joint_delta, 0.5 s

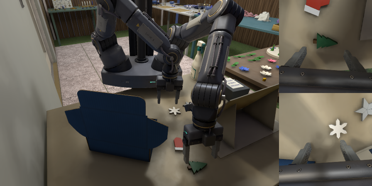R joints -35 59 18 98 -44 48 85, 349 125 711, 4 -1 -100, 4 100 -1, 70. L joints 7 58 14 72 -48 48 41, 634 202 687, 20 4 -98, -20 98 0, 91. Torso joints 370. Base. Camera 995 13 1186, -83 -2 -55, -1 100 -2

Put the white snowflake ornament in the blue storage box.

R468572508439510502503500 L500501500500499499501500 T501 B500500500
